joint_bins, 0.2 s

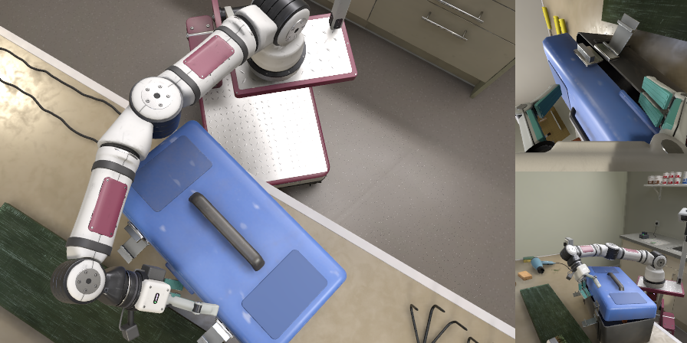R joints -122 -75 -95 38 -30 94 -166, 810 -284 1198, 28 68 -68, -34 -59 -73, 120. Torso joints 506. Camera 792 -175 2097, -24 6 -97, 18 98 2

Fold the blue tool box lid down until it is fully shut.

128 125 127 127 126 127 126 255 128
